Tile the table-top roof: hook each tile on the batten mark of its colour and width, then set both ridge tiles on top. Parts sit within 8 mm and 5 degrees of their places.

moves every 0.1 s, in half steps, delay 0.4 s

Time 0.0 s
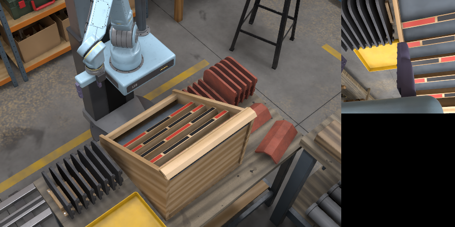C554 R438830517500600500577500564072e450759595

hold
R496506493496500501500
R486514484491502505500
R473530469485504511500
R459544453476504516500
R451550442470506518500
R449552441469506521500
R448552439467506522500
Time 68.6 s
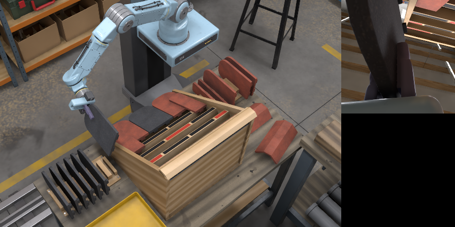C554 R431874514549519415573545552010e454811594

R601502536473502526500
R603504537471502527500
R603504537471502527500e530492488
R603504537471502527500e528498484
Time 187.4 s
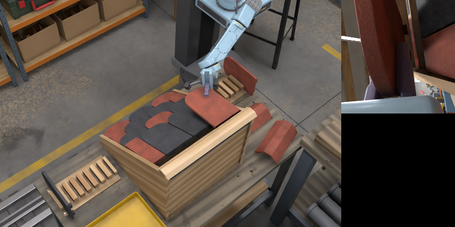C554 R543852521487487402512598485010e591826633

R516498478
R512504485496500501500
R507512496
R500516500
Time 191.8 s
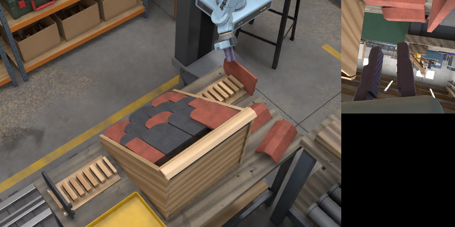C554 R581887608530568433575526560020e590779666

R492520534509500489500
R496508514504500494500
hold
hold
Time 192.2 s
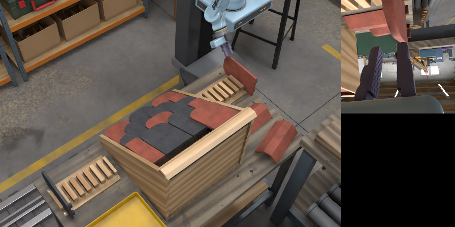C554 R580895624542570443578504563020e582781664

hold
R507514489
R518528477
R528544465501500502500
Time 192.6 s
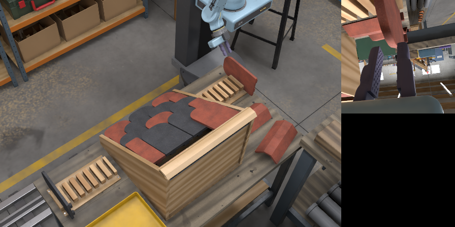C554 R579896626545570445578500563020e578782663

R530550458
R528546463
R520534472e519534468
R508516485
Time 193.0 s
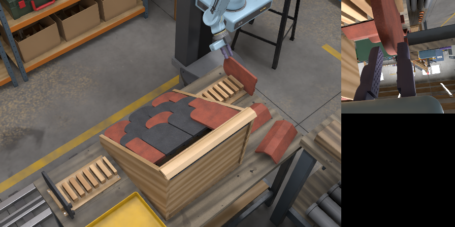C554 R582900623545571445578500563020e579785660

R497504492
R494500496
hold
hold
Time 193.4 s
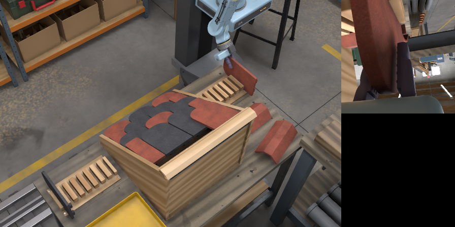C554 R587909616544571445578500563020e583793651

R500500500500500500480
hold
hold
hold
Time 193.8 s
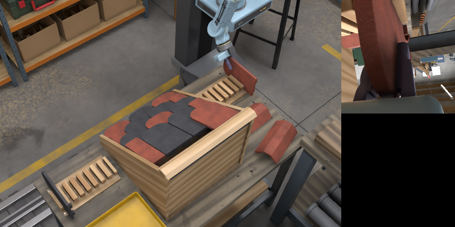C554 R587909615544571445578500563020e583794650

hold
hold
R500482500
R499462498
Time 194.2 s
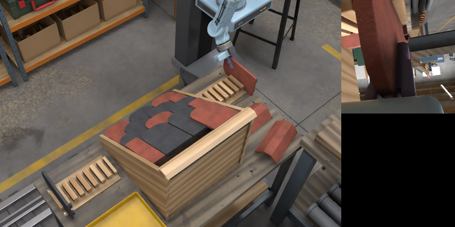C554 R587909615544571445578500563011e583794650

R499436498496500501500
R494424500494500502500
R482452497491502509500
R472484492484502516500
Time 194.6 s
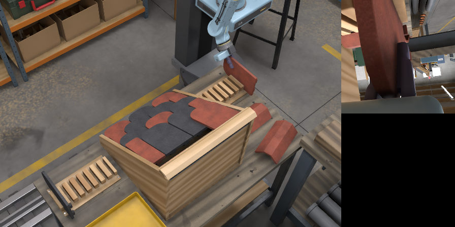C554 R587906615544572446578500563010e584791653

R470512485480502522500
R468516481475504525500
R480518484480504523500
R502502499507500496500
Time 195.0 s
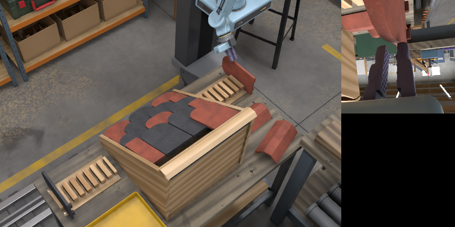C554 R583896614539570440578510562007e585783661

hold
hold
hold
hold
